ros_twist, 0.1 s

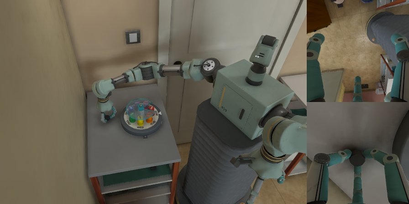R 520 -520 839, 0 -1 -100, -27 96 -1, 30, tips 0 -24 145, 19 11 145, -20 11 145. L 337 301 1220, 0 0 -100, 0 -100 0, 142, tips 0 82 147, 71 -41 147, -71 -41 147. Base. Camera 799 439 1930, -38 -60 -71, -85 53 0

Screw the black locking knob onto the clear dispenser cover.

right_twist: {linear: {x: -0.007, y: 0.006, z: 0.088}, angular: {x: 0.00, y: 0.00, z: 0.00}}
right_gripper: {position: 0.015}
right_thumb: {thumb_x: 0.000, thumb_y: 0.000, thumb_z: 0.000}
right_index: {index_x: 0.000, index_y: 0.000, index_z: 0.000}
right_middle: {middle_x: 0.000, middle_y: 0.000, middle_z: 0.000}
left_twist: {linear: {x: 0.000, y: 0.000, z: 0.000}, angular: {x: 0.00, y: 0.00, z: 0.00}}
left_gripper: {position: 0.142}
left_thumb: {thumb_x: 0.000, thumb_y: 0.000, thumb_z: 0.000}
left_index: {index_x: 0.000, index_y: 0.000, index_z: 0.000}
left_middle: {middle_x: 0.000, middle_y: 0.000, middle_z: 0.000}
cmd_vel: {linear: {x: 0.000, y: 0.000}, angular: {z: 0.00}}
